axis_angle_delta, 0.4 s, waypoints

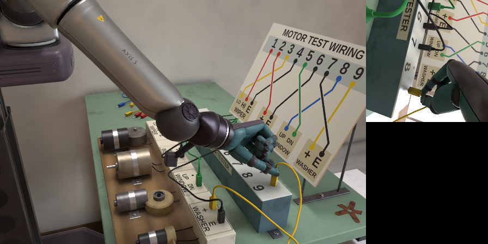R 502 -471 123, 61 -53 -59, 66 75 1, 0, tips 12 39 124, 16 54 126, 6 44 67, -10 40 59, -21 40 54. Base. Camera 148 -930 489, 30 85 -43, 94 -33 0

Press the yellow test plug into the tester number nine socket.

position: -0.1 -0.1 -1.0; rotation: 0.10 0.96 -0.26 0.5; gripper: 0.1; thumb: 0.5 1.8 -0.7; index: 0.4 -2.0 -0.8; middle: 0.0 0.0 -0.4; ring: 0.0 0.1 -0.2; little: 0.0 0.1 -0.2
base: 0.0 0.0 0.0
